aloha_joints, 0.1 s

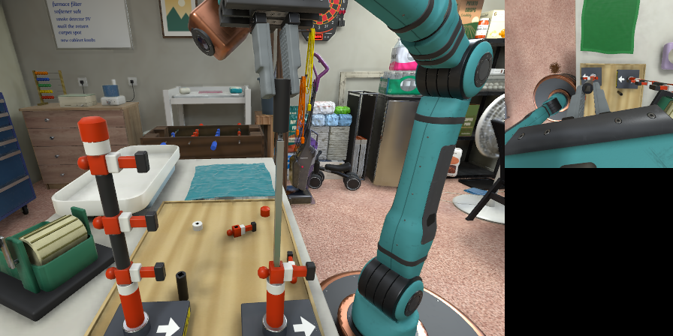R joints -19 -11 84 19 101 109, 480 219 399, -2 32 -95, 100 7 0, 17. Camera 572 512 417, -19 -92 -35, -98 20 -1
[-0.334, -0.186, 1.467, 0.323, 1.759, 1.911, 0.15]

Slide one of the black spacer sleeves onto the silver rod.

[-0.335, -0.190, 1.485, 0.322, 1.746, 1.908, 0.09]
